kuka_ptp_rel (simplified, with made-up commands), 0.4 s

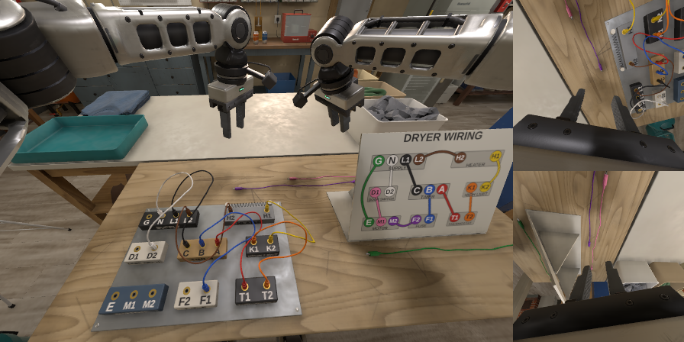R joints 108 28 -105 81 82 -100 -65, 547 -229 1053, 17 -43 -89, 92 40 -2, 26. L joints 107 12 -102 66 106 -92 -68, 529 61 1051, 1 6 -100, -87 50 2, 49. Torso joints 420. Base. Head 0 45. Camera 123 -1 1295, 71 0 -71, 0 -100 0

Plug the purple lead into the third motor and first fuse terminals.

R: PTP_REL {A1 -0.23, A2 -0.33, A3 -0.02, A4 -0.68, A5 -0.03, A6 0.15, A7 -0.31}
L: PTP_REL {A1 -0.22, A2 -0.07, A3 -0.04, A4 -0.29, A5 -0.09, A6 0.01, A7 -0.22}
SET_base({forward -2.6, left 0.0, turn_left 0.17})
